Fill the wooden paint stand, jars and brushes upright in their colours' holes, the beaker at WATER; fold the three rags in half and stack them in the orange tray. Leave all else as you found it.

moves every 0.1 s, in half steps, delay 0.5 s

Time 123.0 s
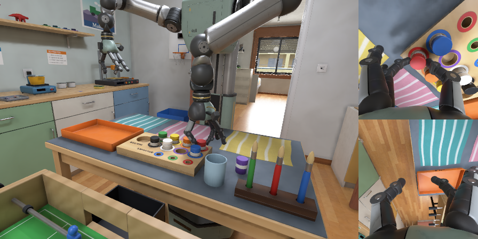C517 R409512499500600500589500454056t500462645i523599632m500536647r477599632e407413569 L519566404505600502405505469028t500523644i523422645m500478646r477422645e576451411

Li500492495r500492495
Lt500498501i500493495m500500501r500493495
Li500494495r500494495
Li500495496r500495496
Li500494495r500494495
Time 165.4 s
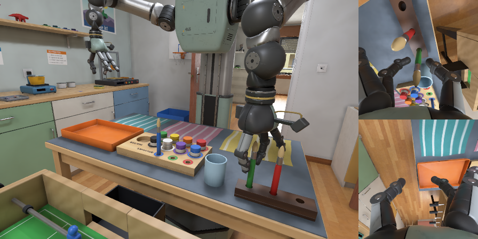C517 R400512487500600500589500454056t500462645i523599632m500536647r477599632e398414557 L543557351504600503422505438031t500525645i523398629m500477647r477398629e583445398

Lt500495500m500505500
Lt500495500m500505500
Lt500495500m500502500
Lt500496498i500501501m500507497r500501501
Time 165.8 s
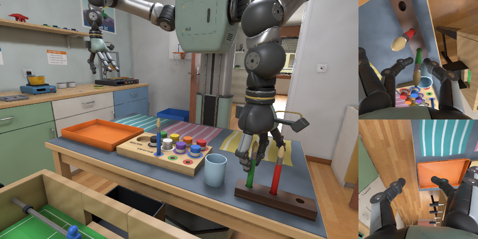C517 R400512487500600500589500454056t500462645i523599632m500536647r477599632e398414557 L543557351504600503422505438020t500520645i523398629m500483647r477398629e583445398

Lt500493496i500505504m500515493r500504504
Lt500489495i500506505m500521490r500506505
Lt500489495i500506505m500519491r500506505
Lt500488495i500506505r500506505
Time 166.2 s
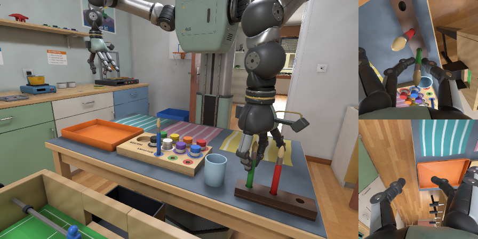C517 R400512487500600500589500454056t500462645i523599632m500536647r477599632e398413557 L543557351504600503422505438011t500515645i523398629m500486647r477398629e583445398

Li500507505r500506505
Li500507505r500507505
Li500507504
Li500507504
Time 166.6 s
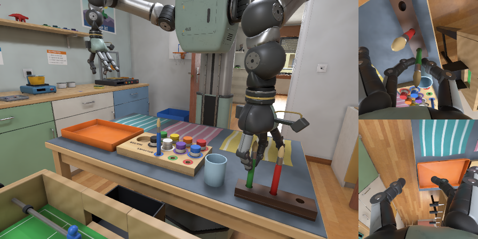C517 R400512487500600500589500454056t500462645i523599632m500536647r477599632e398414557 L543557351504600503422505438009t500514644i523402633m500488646r477402633e583445398

L500494502i500507504r500504502
L500490502i500507504r500505503
L502482502
L502476502i500504502r500505502
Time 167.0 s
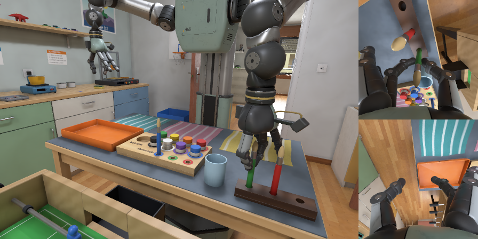C517 R400512487500600500589500454056t500462645i523599632m500536647r477599632e398414557 L543557351504600503422505438009t500514644i523410639m500488646r477409639e583445398

L500468502
L500462502
L501454504i500502500r500504502
L501446504
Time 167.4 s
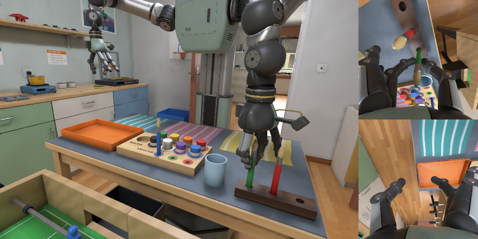C517 R400512487500600500589500454056t500462645i523599632m500536647r477599632e398413557 L543555351504600503422505438009t500514644i523418643m500488646r477414642e583445398

L495442507
L484442513
L465460526
L449482537
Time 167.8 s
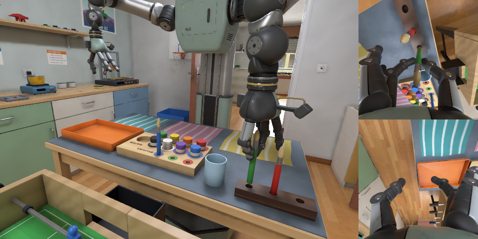C517 R400512487500600500589500454056t500462645i523599632m500536647r477599632e398413557 L543549351504600503422505438009t500514644i523421645m500488646r477419643e585441398

L442494543
L438498546
L438498544
L440498543e459494498
